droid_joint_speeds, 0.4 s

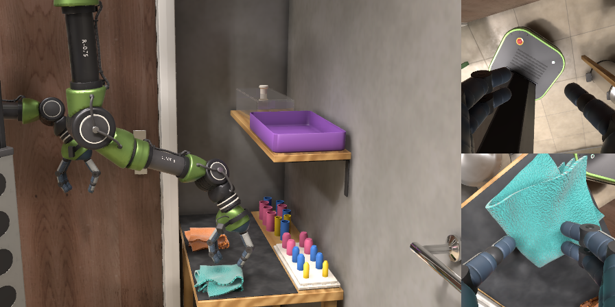R joints 28 -5 75 -33 -47 -118, 367 -416 817, -2 9 -100, -30 95 9, 47, tips 0 -32 146, 12 31 147, -12 32 147. L joints -34 -32 117 23 -52 142, 258 60 955, 0 0 -100, 45 -89 0, 56, tips 0 37 145, 12 -36 147, -12 -36 146. Torso joints 838. Base. Camera -812 -1319 1480, 77 59 -24, 61 -79 0

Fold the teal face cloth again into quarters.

[0.10, 0.20, -0.28, 0.51, 0.23, -0.97, 0.60, 0.000, 0.000, 0.000, 0.000, 0.004, 0.000, 0.000, 0.002, 0.000, 0.00, 0.00, 0.00, 0.00, 0.00, 0.00, 0.56, 0.000, 0.000, 0.000, 0.000, 0.000, 0.000, 0.000, 0.000, 0.000, 0.000, 0.000, 0.000, 0.000]
